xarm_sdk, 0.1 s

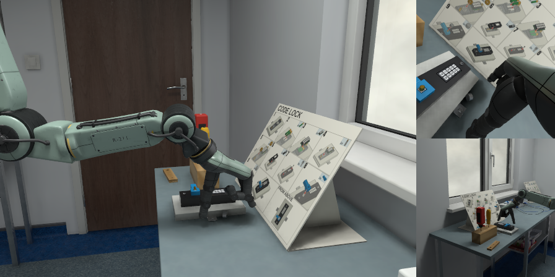R 591 -194 46, 3 -1 -100, 99 -15 3, 81, tips 20 -13 147, 20 122 150, 8 52 89, -14 48 79. Base. Camera 193 -800 398, 47 85 -24, 87 -49 -1
arm.set_servo_cartesian([590.9, -193.9, 45.7, 178.5, 0.2, 81.5])
arm.set_gripper_position(596)
arm.move_thumb(19.6, -13.1, 147.3)
arm.move_index(19.8, 121.5, 149.5)
arm.move_middle(8.1, 52.2, 89.3)
arm.move_ring(-13.5, 48.4, 79.4)
base.move(0.0, 0.0, 0.0)

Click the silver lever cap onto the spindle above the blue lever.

arm.set_servo_cartesian([591.5, -190.5, 47.6, 178.8, -0.8, 79.0])
arm.set_gripper_position(503)
arm.move_thumb(19.6, -1.1, 148.3)
arm.move_index(19.8, 114.5, 149.5)
arm.move_middle(8.1, 52.3, 89.1)
arm.move_ring(-13.5, 48.5, 79.1)
